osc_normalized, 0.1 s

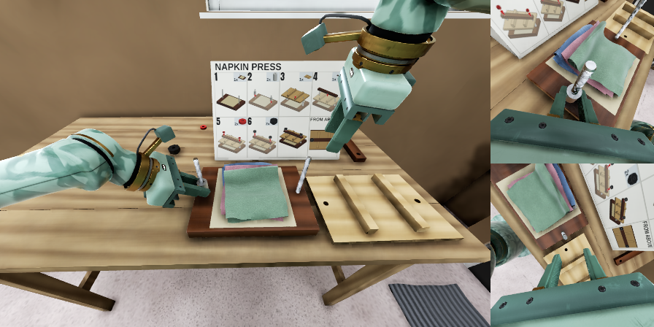R 496 -178 200, 20 2 -98, 94 -29 19, 42. L 511 88 54, 31 -63 -71, -90 -43 -1, 22. Base. Head -3 41. Camera 248 -4 358, 75 -4 -66, -5 -100 0

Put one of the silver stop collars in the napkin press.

[-0.001, -0.006, 0.005, 0.000, 0.000, 0.000, 0.17, -0.002, -0.002, 0.000, 0.000, 0.000, 0.000, 0.33, 0.000, 0.000, 0.000, 0.000, 0.000]
